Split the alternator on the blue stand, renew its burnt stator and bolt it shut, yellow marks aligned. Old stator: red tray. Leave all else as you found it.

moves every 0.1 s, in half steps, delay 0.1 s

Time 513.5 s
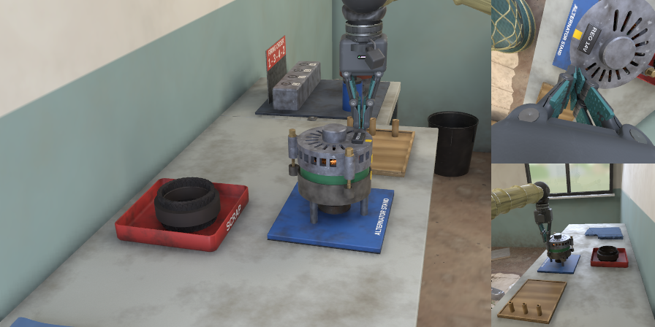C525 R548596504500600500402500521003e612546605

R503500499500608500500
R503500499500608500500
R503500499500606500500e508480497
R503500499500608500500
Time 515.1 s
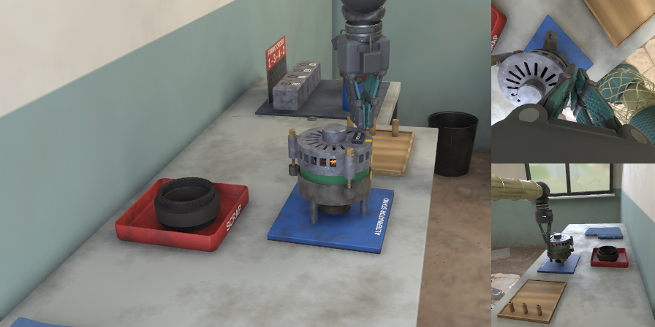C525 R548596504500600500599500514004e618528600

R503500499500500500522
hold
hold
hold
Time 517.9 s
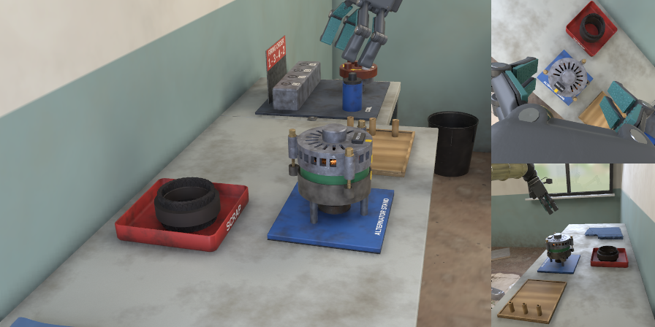C525 R537563492456590493484500599112e620524600

hold
hold
hold
hold
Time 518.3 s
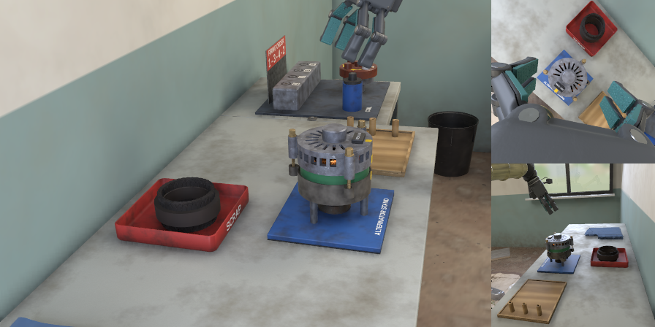C525 R537563492456590493485500599112e620524600

hold
hold
hold
hold
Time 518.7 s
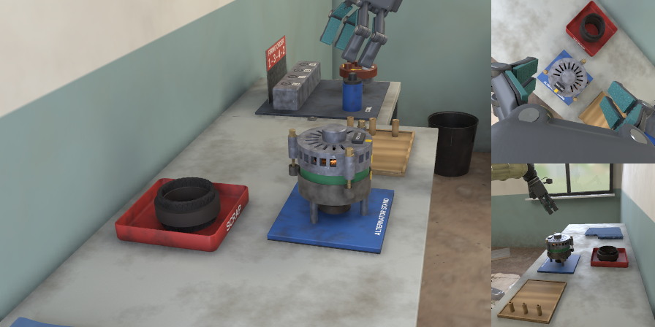C525 R537563492456590493485500599112e620524600

done
